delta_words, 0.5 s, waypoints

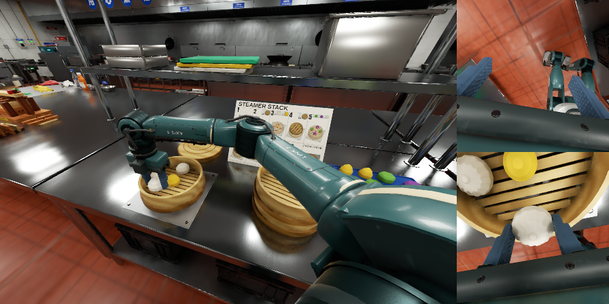R -237 376 373, 0 100 0, 96 0 -29, 53. L -523 75 -11, 0 100 0, 85 0 53, 110. Base. Head -32 34. Camera 1283, 0 56 83, 100 0 0

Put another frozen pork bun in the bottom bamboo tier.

R down 48 away 1 tipaway 0 close 10 L right 0 B500500500
